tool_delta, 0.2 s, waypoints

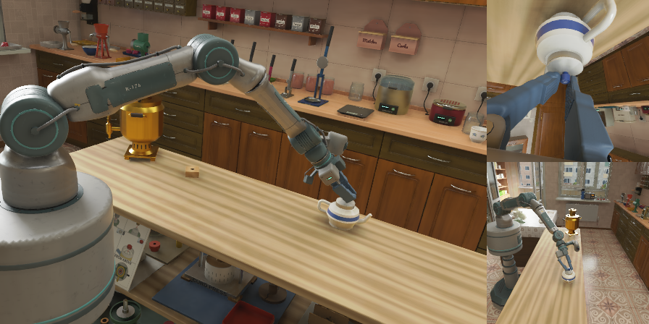R 386 553 1139, 70 71 8, 10 -20 98, 15. Base. Camera 660, 4 39 92, 100 -9 0

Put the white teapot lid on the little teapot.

R501499501500500500511
